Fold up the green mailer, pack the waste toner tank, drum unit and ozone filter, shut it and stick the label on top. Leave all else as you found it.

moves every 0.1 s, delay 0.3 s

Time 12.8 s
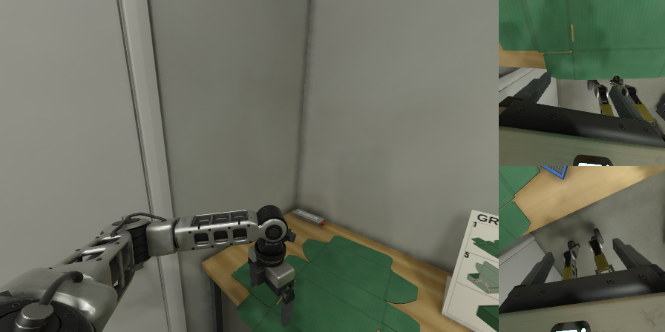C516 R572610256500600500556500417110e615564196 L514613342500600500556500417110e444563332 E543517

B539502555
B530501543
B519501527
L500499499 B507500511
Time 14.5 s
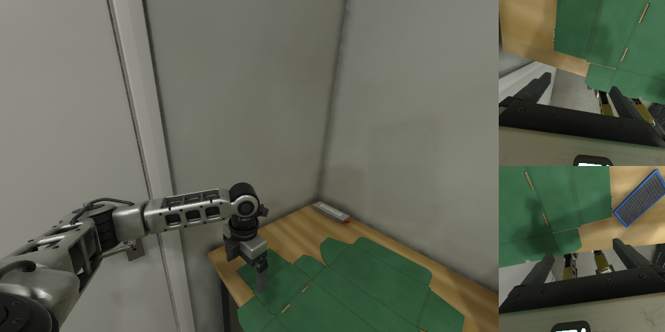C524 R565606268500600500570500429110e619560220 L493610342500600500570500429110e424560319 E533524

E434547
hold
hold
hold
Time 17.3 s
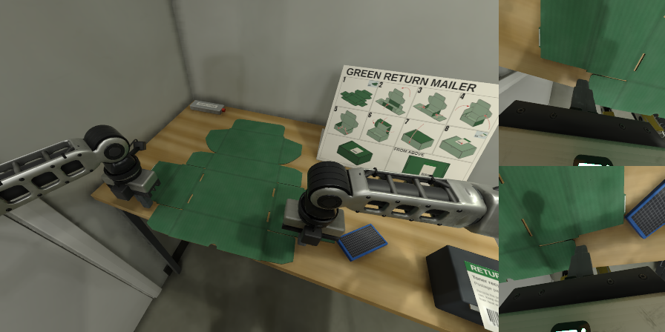C547 R534618298500600500597500477000e604559282 L433619323500600499597500477000e389557266 E501547

R500503500500501500500
hold
hold
R497502501 L502502499
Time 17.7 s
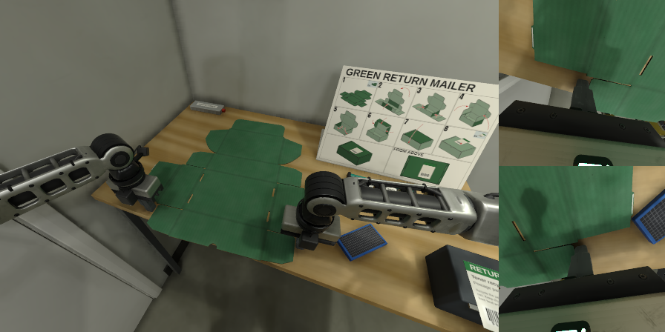C547 R534622298500600500597500477000e604562281 L433622323500600500597500477000e389559266 E501547

R495501502 L505501499
R494501502 L506501499
R495501502
L502498499
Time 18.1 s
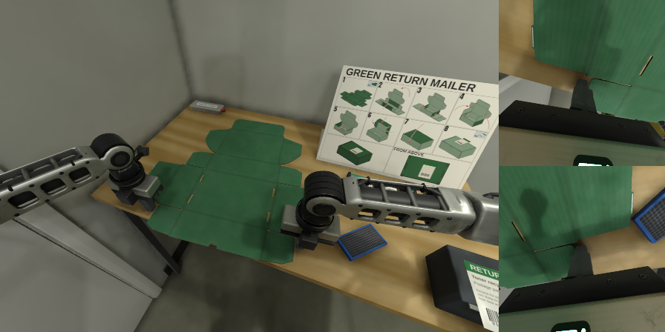C547 R534622298501600500597499476000e603562281 L433622323500600500597500477000e389559266 E501547

L502493499
L503486500
L505481499
L512476497
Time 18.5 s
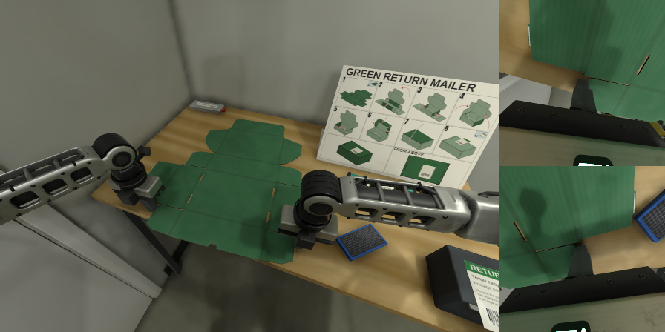C547 R533622299501600500597499476000e602562282 L434622322499600500597501477000e390559266 E501547

L519472496
L529476494
L536484491
L541496490
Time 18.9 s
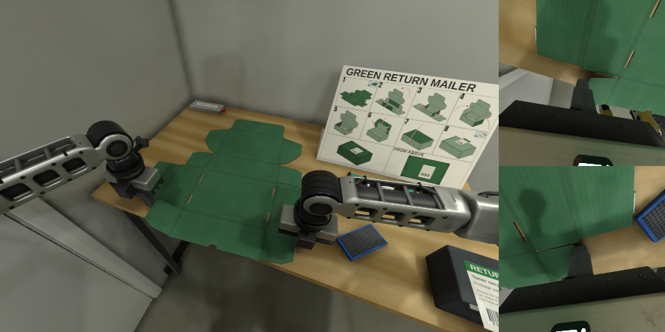C547 R533622299501600500597499476000e602562282 L437612322499600500597501477000e389557267 E501547

L538503491
L535510491e518510513
L532517492
R498501501 L526525494
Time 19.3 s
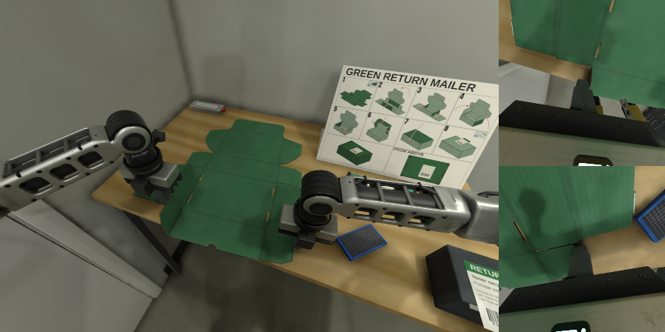C547 R533622299501600500597499476000e602562282 L452607318500600500597500477000e394559273 E501547

L519532495
R497501501 L510526497
R496501501 L503514499
R496498502 L501508500
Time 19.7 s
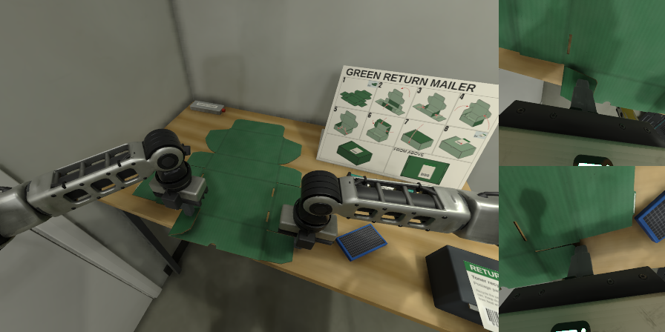C547 R533622299501600500597499476000e602562282 L465616315500600500597500477000e403565278 E501547

R495493502
R494486502
R492481502e498491508
R487476504
